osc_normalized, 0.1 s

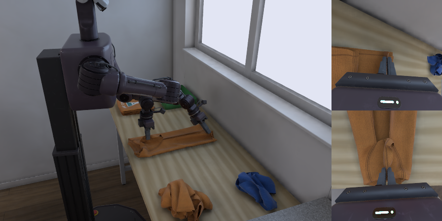R 281 106 67, 0 1 -100, 21 -98 -1, 5. L 626 131 50, 53 -32 -79, 19 -86 48, 2. Base. Camera 183 -1207 892, 13 88 -45, 99 -16 -1

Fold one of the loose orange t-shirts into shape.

[0.015, -0.062, 0.023, 0.000, 0.000, 0.000, 0.92, 0.012, -0.062, 0.010, 0.022, 0.003, -0.003, 0.96, 0.000, 0.000, 0.000]
